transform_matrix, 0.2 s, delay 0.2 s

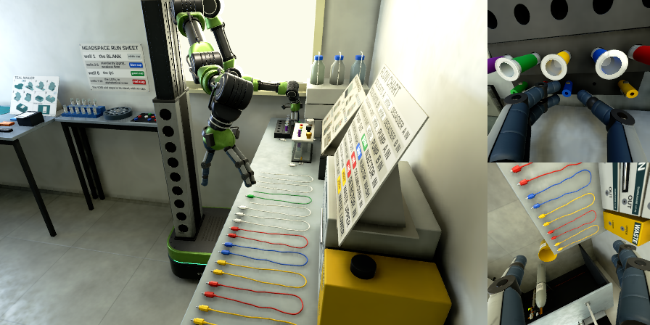R 342 -879 322, 17 -27 -95, 91 -33 26, 126, tips 0 -75 146, 12 74 147, -12 74 147. L 552 254 45, 7 -14 -99, 23 97 -12, 25, tips 0 22 145, 12 -20 147, -12 -20 147. Base. Camera 499 -1583 757, -13 87 -47, 99 13 -3
right matrix: 0.382 0.909 0.169 0.342 0.905 -0.330 -0.269 -0.879 -0.189 0.256 -0.948 0.322; gripper: 0.126; thumb: 0.000 -0.075 0.146; index: 0.012 0.074 0.147; middle: -0.012 0.074 0.147
left matrix: -0.971 0.227 0.074 0.552 0.215 0.966 -0.144 0.254 -0.104 -0.124 -0.987 0.045; gripper: 0.025; thumb: 0.000 0.022 0.145; index: 0.012 -0.020 0.147; middle: -0.012 -0.020 0.147
base: 0.000 0.000 0.000

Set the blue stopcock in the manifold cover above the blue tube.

right matrix: 0.382 0.909 0.169 0.342 0.905 -0.330 -0.270 -0.879 -0.189 0.256 -0.948 0.322
left matrix: -0.971 0.228 0.075 0.552 0.215 0.966 -0.144 0.254 -0.105 -0.123 -0.987 0.044; gripper: 0.014; thumb: 0.000 0.013 0.143; index: 0.012 -0.013 0.145; middle: -0.012 -0.021 0.147
